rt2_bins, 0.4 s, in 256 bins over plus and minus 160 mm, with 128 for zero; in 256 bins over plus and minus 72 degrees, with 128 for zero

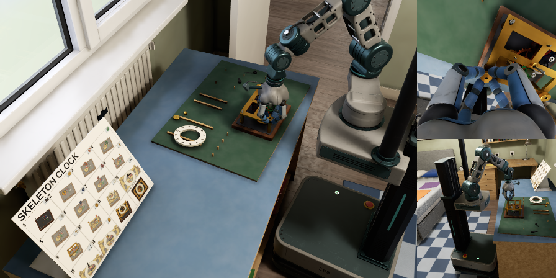R 371 113 106, 0 0 -100, -35 -94 0, 19, tips 0 -19 157, 19 0 157, 0 19 157, -20 0 157. Base. Camera -13 1253 1139, 35 -62 -70, -87 -49 0

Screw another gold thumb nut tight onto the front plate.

0 128 128 129 128 128 199 208 128 121 129 137 128 130 128 137 130 119 128 131 128 128 128
